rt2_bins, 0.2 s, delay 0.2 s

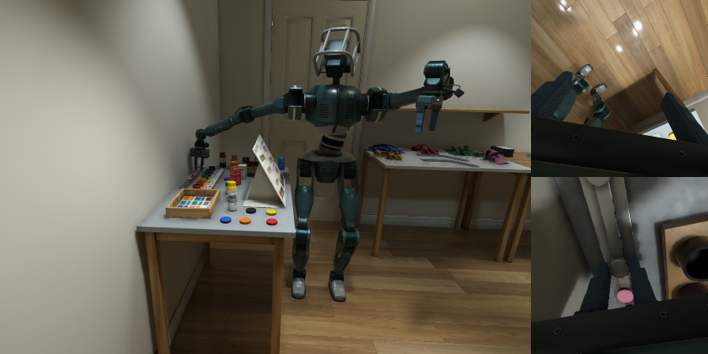R -23 -781 814, 1 -11 -99, -2 99 -11, 24. L 533 269 1161, 0 1 -100, 71 -71 0, 110. Base. Camera 1679 -251 1299, -95 -7 -29, -7 100 2

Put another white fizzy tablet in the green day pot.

0 157 143 136 132 128 128 209 128 128 128 128 128 128 0 128 128 128
